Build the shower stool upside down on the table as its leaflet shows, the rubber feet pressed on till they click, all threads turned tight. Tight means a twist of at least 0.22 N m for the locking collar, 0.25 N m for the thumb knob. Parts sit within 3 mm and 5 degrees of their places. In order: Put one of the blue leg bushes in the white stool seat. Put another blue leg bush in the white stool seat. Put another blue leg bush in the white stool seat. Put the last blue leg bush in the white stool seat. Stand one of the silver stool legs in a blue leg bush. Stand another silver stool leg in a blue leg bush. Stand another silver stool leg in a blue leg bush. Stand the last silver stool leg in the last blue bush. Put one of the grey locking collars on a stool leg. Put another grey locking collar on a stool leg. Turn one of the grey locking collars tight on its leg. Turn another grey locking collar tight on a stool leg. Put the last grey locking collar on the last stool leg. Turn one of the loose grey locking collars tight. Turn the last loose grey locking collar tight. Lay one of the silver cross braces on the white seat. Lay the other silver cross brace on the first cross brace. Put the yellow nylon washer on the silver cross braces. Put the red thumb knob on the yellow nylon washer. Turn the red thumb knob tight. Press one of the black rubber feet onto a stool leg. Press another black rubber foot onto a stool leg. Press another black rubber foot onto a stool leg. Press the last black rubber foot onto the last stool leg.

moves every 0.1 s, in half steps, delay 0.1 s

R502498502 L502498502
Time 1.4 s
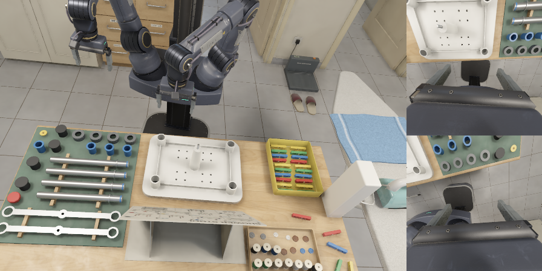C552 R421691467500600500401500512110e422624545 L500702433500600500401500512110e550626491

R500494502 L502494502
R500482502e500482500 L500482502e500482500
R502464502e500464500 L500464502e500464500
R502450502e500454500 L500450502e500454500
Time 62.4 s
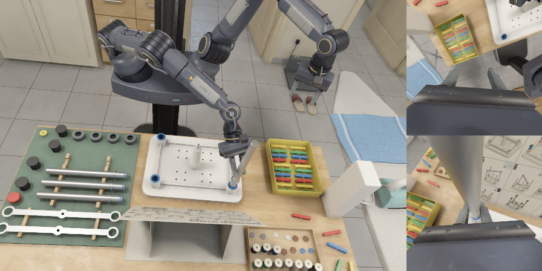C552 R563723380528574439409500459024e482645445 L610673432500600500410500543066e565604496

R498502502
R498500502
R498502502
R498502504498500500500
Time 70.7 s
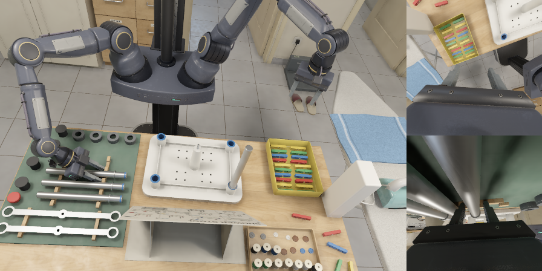C552 R434759389571571501499500600043e375666446 L610672432500600500410500543066e565604496

hold
hold
hold
hold
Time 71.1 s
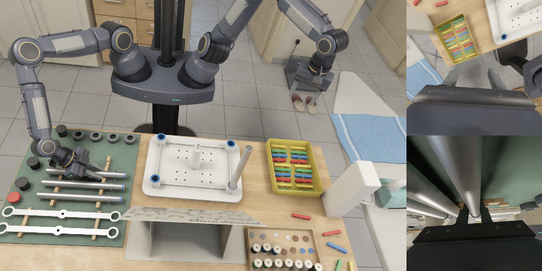C552 R434759389570571501499500600024e375666446 L610672432500600500410500543066e565604496

hold
R500472502
R502448502500498500500
R508438506498486508500
R522444513495470518500
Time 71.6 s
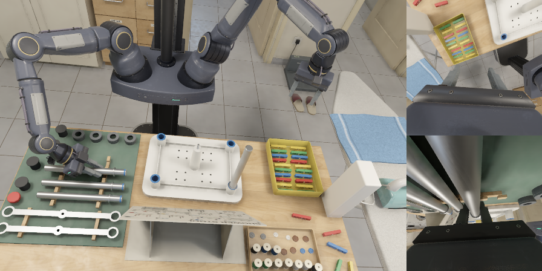C552 R434752390570571502497500600024e375662447 L610672432500600500410500543066e565604496

R547450521491458528500e555438480
R571454530485450534500
R587460535479450533500
R597462535473450531500
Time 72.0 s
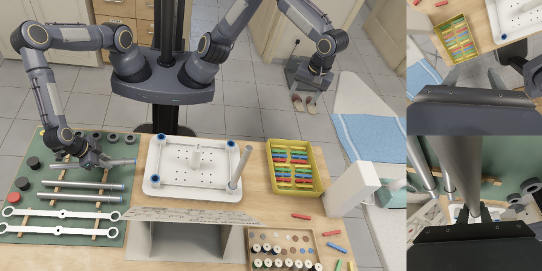C552 R446742394551585515466504594024e385649443 L610673432500600500410500543066e565604496

R603464535469448527500
R605466535467448523500
R607468535465446521500e590452499
R607468533465444517500e586460501
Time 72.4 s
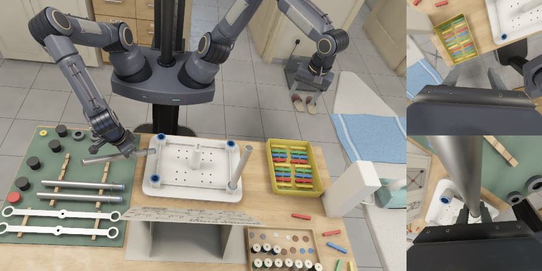C552 R468735401528595509432513573024e404634441 L610673432500600500410500543066e565604496

R605468533468444513500e584468503
R605468533470444511500e584472505
R607470537470442511500e586478507
R607472535470442509500
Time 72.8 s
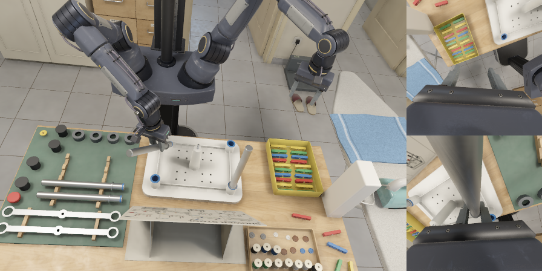C552 R491729407516599496408517535024e423627441 L610673432500600500410500543066e565604496

R607474535470442509500
R609472535468442509500
R609472535468444507500
R611474537466444503500e577496522
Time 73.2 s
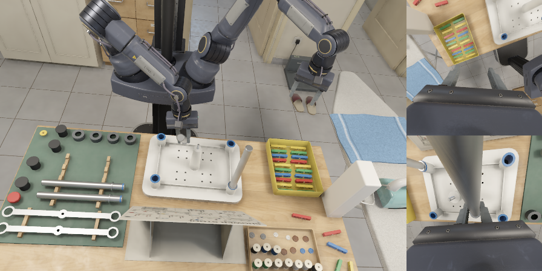C552 R514724414514597480401512490024e441623444 L610673432500600500410500543066e565604496

R611476537464444499500e571498524
R611478539462446495500e569498528
R603480537466450491500e561498530
R593486533468452487500e549500527
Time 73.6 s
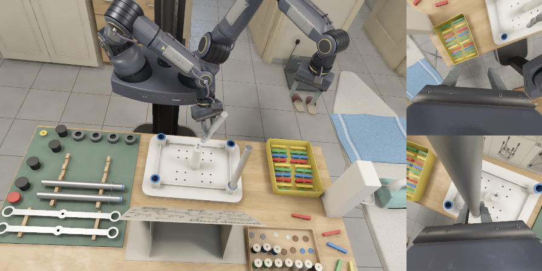C552 R538719421525589463413504450024e457622449 L610673432500600500410500543066e565604496

R577492526472456485500
R559500524478462485500
R540504517484470486500
R524508511490476486500
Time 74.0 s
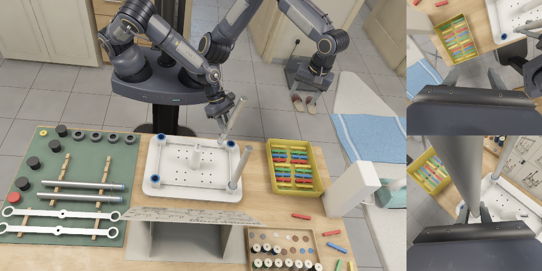C552 R554718426546579458433500426024e466623454 L610673432500600500410500543066e565604496

R510512506494484490500
R502514504496490494500
R500508504
hold
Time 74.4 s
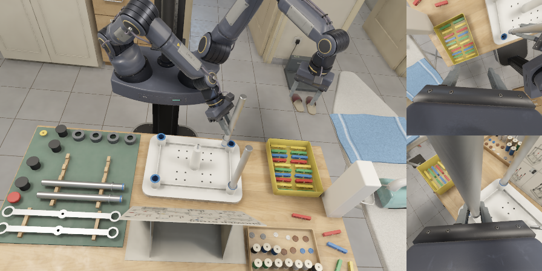C552 R557721427555574460441500419024e467624453 L610673432500600500410500543066e565604496

R498498502500500500500
hold
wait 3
R496498502
hold
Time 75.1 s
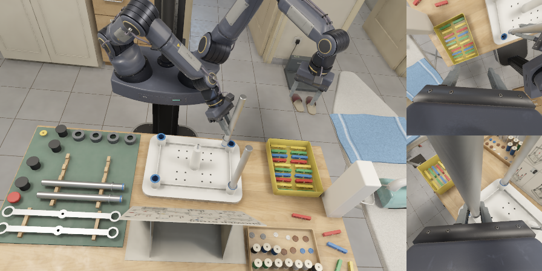C552 R557721427555574461441500419024e468624453 L610673432500600500410500543066e565604496

R496498502
hold
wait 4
R518498513
R537500523
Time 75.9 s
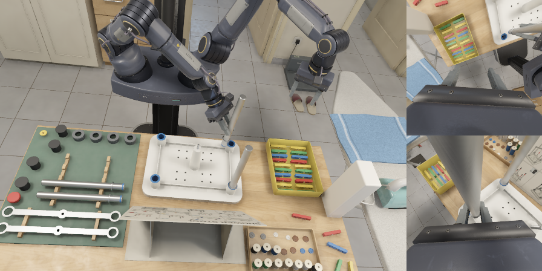C552 R556721427555574461441500419024e467624453 L610673432500600500410500543066e565604496

R541504525498500500500
R529506519
R516502510
hold
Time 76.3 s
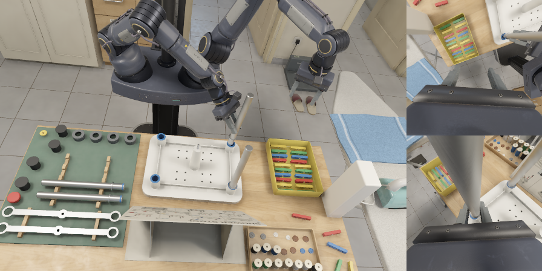C552 R564722431554574460441499419024e474627455 L610673432500600500410500543066e565604496

R498500502
R496504502
R498504502
R498502502
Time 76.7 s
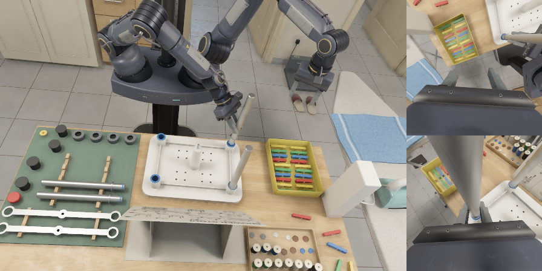C552 R565723431555574460441500419024e475627455 L610673432500600500410500543066e565604496

R498500502
R496502502498500498500
R494504504496500496500
R494504506496500494500
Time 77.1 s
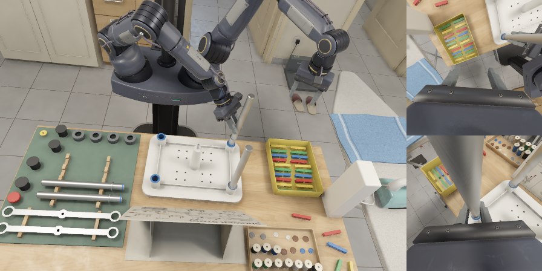C552 R565724431555573460441500419024e475628454 L610673432500600500410500543066e565604496

R494504506496500494500
R494504504
hold
R498500502
